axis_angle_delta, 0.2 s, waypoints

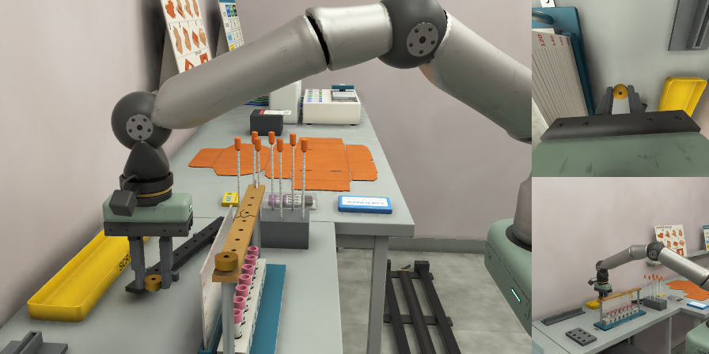R 674 224 79, 0 0 -100, 100 7 0, 25. Camera 451 895 442, 9 -95 -30, -100 -9 0

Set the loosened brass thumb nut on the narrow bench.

position: 0.1 0.1 -5.6; rotation: 0.00 0.01 -1.00 3.5; gripper: 0.0
